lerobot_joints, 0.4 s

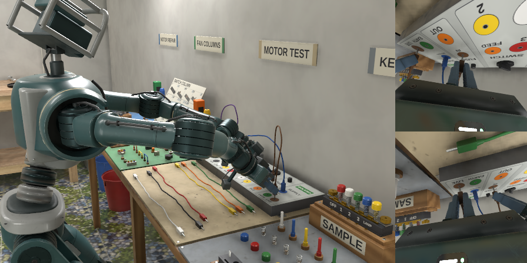R joints 93 52 -114 101 39 -46 77, 600 -259 73, 71 1 -70, -1 100 0, 11. L joints 82 -10 -101 42 76 -34 21, 660 -155 73, 55 -45 -70, 65 76 1, 11. Torso joints 360. Base. Camera -62 -1224 572, 38 89 -26, 92 -40 -1
{"right_j1.pos": 93.1, "right_j2.pos": 51.8, "right_j3.pos": -114.0, "right_j4.pos": 101.4, "right_j5.pos": 39.4, "right_j6.pos": -46.1, "right_j7.pos": 76.6, "right_grip.pos": 10, "left_j1.pos": 82.1, "left_j2.pos": -9.6, "left_j3.pos": -101.0, "left_j4.pos": 41.7, "left_j5.pos": 76.3, "left_j6.pos": -34.1, "left_j7.pos": 20.9, "left_grip.pos": 10, "t1.pos": 360.3, "forward.pos": 0.0, "left.pos": 0.0, "turn_left.pos": 0.0}

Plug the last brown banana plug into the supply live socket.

{"right_j1.pos": 91.5, "right_j2.pos": 50.3, "right_j3.pos": -116.0, "right_j4.pos": 99.3, "right_j5.pos": 36.7, "right_j6.pos": -43.9, "right_j7.pos": 79.6, "right_grip.pos": 0, "left_j1.pos": 79.3, "left_j2.pos": -11.5, "left_j3.pos": -100.6, "left_j4.pos": 37.1, "left_j5.pos": 77.3, "left_j6.pos": -32.7, "left_j7.pos": 17.3, "left_grip.pos": 0, "t1.pos": 357.0, "forward.pos": -0.1, "left.pos": 0.0, "turn_left.pos": 0.0}
